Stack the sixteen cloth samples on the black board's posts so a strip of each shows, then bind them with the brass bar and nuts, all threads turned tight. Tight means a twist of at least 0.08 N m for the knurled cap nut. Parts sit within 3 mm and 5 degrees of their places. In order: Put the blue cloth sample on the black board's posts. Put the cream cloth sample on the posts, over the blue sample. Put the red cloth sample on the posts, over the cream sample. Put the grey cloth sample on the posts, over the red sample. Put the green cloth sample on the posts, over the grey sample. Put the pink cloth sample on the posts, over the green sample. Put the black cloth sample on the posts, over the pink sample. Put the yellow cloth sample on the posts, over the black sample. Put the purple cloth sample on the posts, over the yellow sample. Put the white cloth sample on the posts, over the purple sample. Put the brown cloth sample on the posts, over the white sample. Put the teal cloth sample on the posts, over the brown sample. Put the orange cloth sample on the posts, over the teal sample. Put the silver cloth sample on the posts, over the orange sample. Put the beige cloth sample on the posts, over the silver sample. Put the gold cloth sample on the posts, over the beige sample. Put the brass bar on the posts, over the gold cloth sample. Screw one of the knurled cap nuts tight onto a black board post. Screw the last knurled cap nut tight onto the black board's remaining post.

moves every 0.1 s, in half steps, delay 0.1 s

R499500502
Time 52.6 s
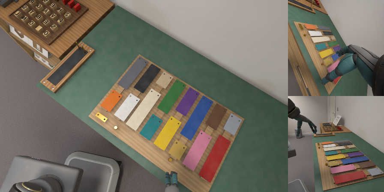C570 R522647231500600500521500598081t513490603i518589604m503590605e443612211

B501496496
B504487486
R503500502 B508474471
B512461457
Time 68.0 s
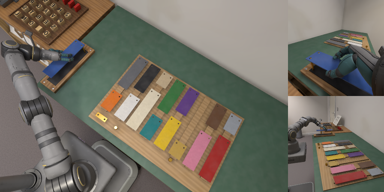C570 R415691375540573555587488452047t513507604i518560605m503573606e415653294

R500500500
R499500497
R500500496
R503500495
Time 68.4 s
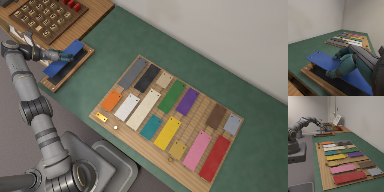C570 R415692375540573555587488452047t513507604i518560605m503573606e415654294

R506500499
R504502500
hold
R502502501
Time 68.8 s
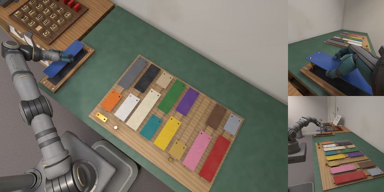C570 R415692375540574555587488452047t513507604i518560605m503573606e415653294

hold
R501500498
hold
hold
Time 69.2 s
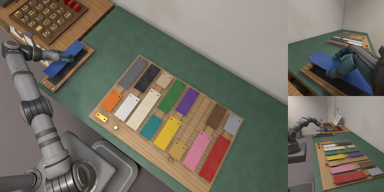C570 R415692375540573555587488452047t513507604i518560605m503573606e415654294

R503514499
R503528499
R503546499
R503550499
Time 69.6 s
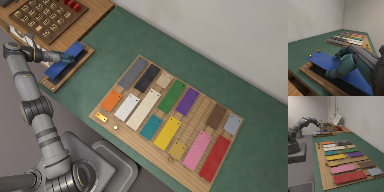C570 R415695375540574555587488452047t513507604i518560605m503573606e415654294

R503548499
R501540498500500500500
R501524498
hold
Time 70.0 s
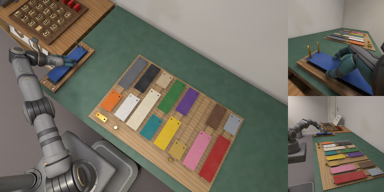C570 R415704375540573555587488452047t513507604i518560605m503573606e415659295

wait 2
Rt500506500m501494499
Rt500502500m500498500
Rt500499500i500501500m500501500
Rt500499500i500502500m500501500
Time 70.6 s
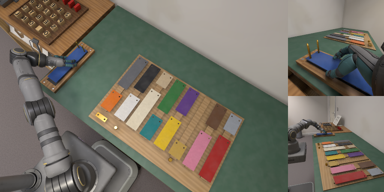C570 R415704375540573555587488452048t513507604i518560605m504574606e415660295

Rt500498500i500503500m500502500
Rt500497500i500503500m500502500
Rt500495500i500507500m500506500
Ri500513500m500505500
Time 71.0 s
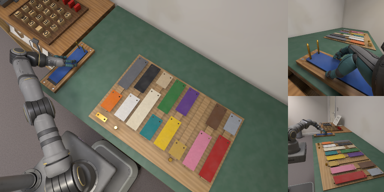C570 R415704375540573555587488452053t513504604i518564605m503576606e415659295

Rt500498500i500512500m500502500
Rm500498500
R503496499m500497500
R507478497
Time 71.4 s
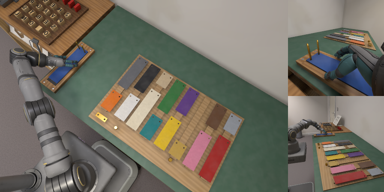C570 R415704375540573555587488452064t513501604i518576605m503579606e415659295

R513458494
R536448480
R561452463501500498500
R588464446
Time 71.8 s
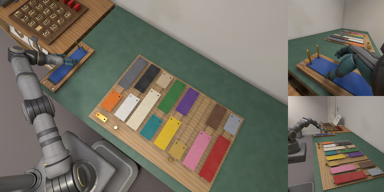C570 R418698373540573555587488452063t513501604i518576605m503577606e421647294

R607480434503500499500
R615492428
R621500427
R619504426500500500500
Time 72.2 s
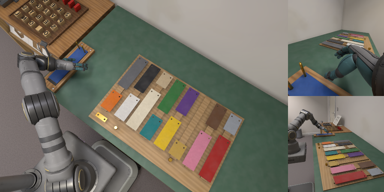C570 R434694363540572557587488453063t513501604i518576605m503577606e431631290

R621504427e546432441
R619504426503500499500
R620504428
R620504428
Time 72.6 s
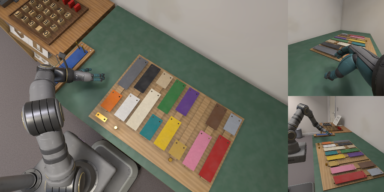C570 R457695349540571558588489453063t513501604i518576605m503577606e442616277

R620504428500500500500
R618504427
R616504426503500499500
R618504427
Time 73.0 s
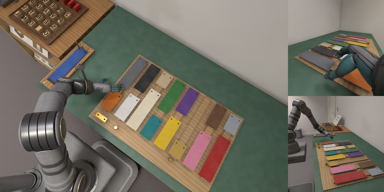C570 R475696338540571559588489454063t513501604i518576605m503577606e446611269

R618504427503500499500
R618506427
R618508427
R603518437501500498500
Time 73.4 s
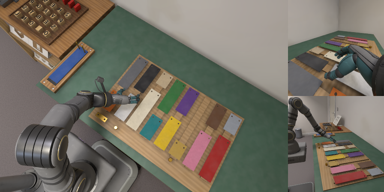C570 R498697324540569560588490454063t513501604i518576605m503577606e450607259

R577528451
R546530472
R523518486502500501500
hold
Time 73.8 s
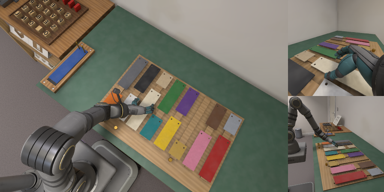C570 R511701316540569561588489454063t513501604i518576605m503577606e454607259

R503500499
hold
hold
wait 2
R501500503
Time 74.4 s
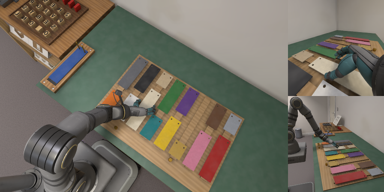C570 R511702316540569561588490454063t513501604i518576605m503577606e454607259

hold
hold
hold
R500510500
R500520500498500499500
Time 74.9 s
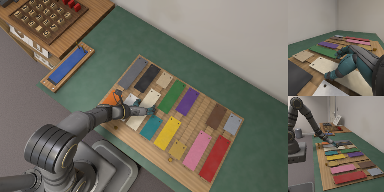C570 R511702316540569561588490454063t513501604i518576605m503577606e454608260

R500526500
R501526498
R501520498
R503516499
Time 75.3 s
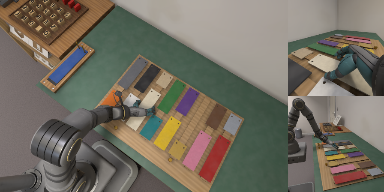C570 R511706316540569560588489454063t513501604i518576605m503577606e456610264

hold
hold
hold
R500500500t500503500i500497500m500498499
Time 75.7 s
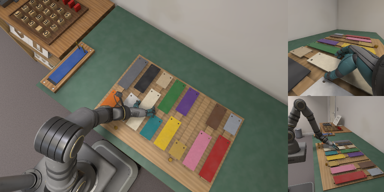C570 R511708316540569560588489454063t513502604i518576605m503577606e456610265

Rt500509500i500491500m500492499
Rt500513500i500488500m500488500
Rt500512500i500489500m500488500
Rt499503500i500501500m500499500
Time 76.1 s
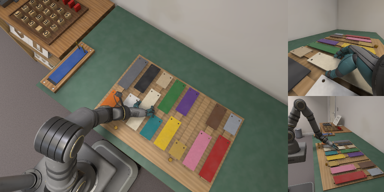C570 R511708316540569560588489454051t513507605i518567605m503572606e456610265

Rt499507500i500502500m500499499
R502496501
R502478501t500508500i500498500m500495499
R501454498i500497500m500493500
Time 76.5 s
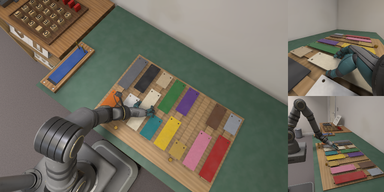C570 R511707316540569560588489454050t513509605i518567605m503575605e456610264

R501422498
R500396500499500502500m501492499
R495378504
R486374510497500501500
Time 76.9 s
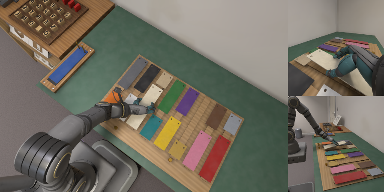C570 R511690316540569560588490454049t513508605i518565605m503574605e449604250

R466382521497500501500
R446396534
R421422547496500502500
R406446557
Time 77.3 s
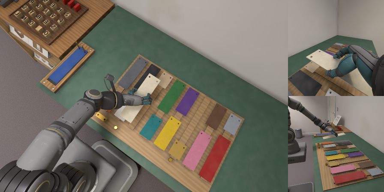C570 R502672321540570559588489454049t513508605i518565605m503574605e443602239

R394468564496502502500
R391480566
R390486568497500501500
R390488568497500501500
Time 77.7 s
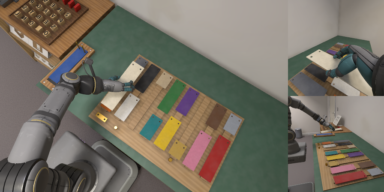C570 R486667331540571558588489453049t513508605i518564605m503574605e443603243

R390488568
R388488567499500502500
R389488565498500503500
R391490566
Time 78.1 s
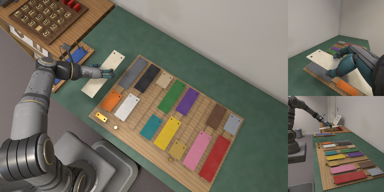C570 R463665344539573556588489453049t513508605i518564605m503574605e442606259

R391498566497500501500
R392512567497500501500
R397532563
R405552561499500502500
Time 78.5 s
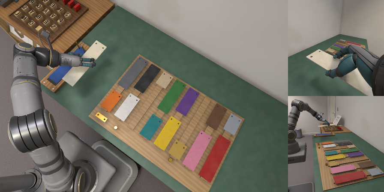C570 R444666356539574554587489453049t513508605i518564605m503574605e438615275

R417574554499500502500
R430586548499500502500
R446584537
R463570526
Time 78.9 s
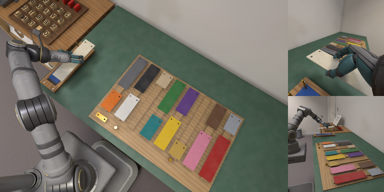C570 R431678364539575553587489452049t513508605i518564605m503574605e432625285

R481542516
hold
hold
R501500498
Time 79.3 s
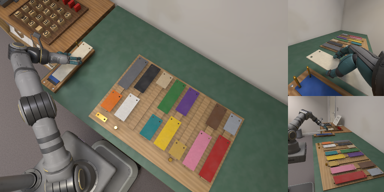C570 R428686367539575554587489452049t513508605i518564605m503574605e428633290

Rt499508499m500494499
R499500502499500502500
R484500514496498502500
R464502527495498504500
R448502538494498506500
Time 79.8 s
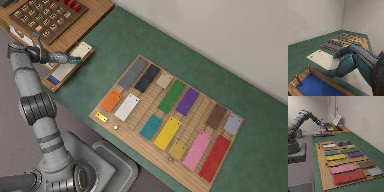C570 R425686369538576553588489453049t513509604i518564605m503574605e425636291

R447504540494498506500
R458506533495498504500
R473508521
R486510510
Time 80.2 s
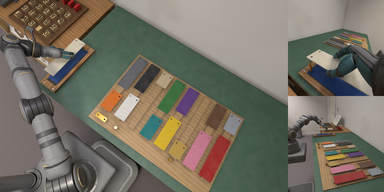C570 R416687375535579550588490454049t513509604i518564605m503574605e416652294

R495512504500500500500
hold
hold
hold
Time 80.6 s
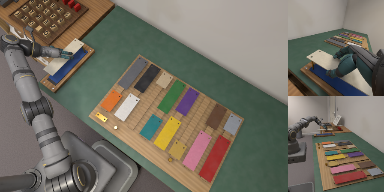C570 R416689376535579550588490454049t513509604i518564605m503574605e415656294

hold
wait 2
R504498498
hold
hold
